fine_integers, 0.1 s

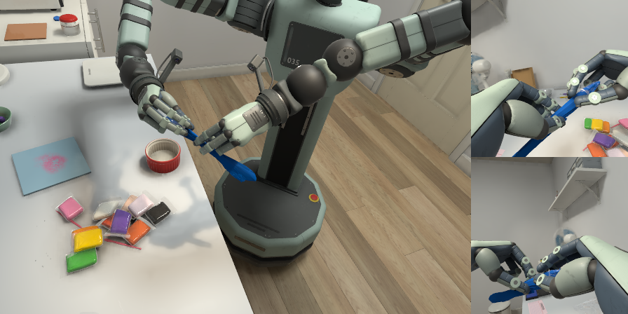R 583 -117 270, 13 95 -29, 86 4 51, 3, tips 14 32 104, 19 46 104, 5 49 105, -8 36 49. L 587 -78 252, 23 -63 -74, -95 4 -32, 0, tips 14 -33 104, 20 -48 107, 3 -45 107, -8 -35 48. Camera 950 95 623, -68 -21 -70, -40 91 11
58310,-11660,27007,-11884,-18387,-14662,258,1428,3222,10366,1920,4582,10450,507,4899,10540,-835,3580,4856,58708,-7791,25202,17638,-20650,9811,40,1411,-3325,10428,2022,-4787,10650,333,-4464,10654,-824,-3464,4830

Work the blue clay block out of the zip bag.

58227,-12332,26913,-11916,-18398,-14651,0,1329,3428,10264,1921,4573,10449,493,4569,10378,-835,3480,4956,58797,-7609,25193,17671,-20642,9815,0,1566,-5876,9171,1696,-3121,9951,434,-3063,9829,-822,-3487,4803
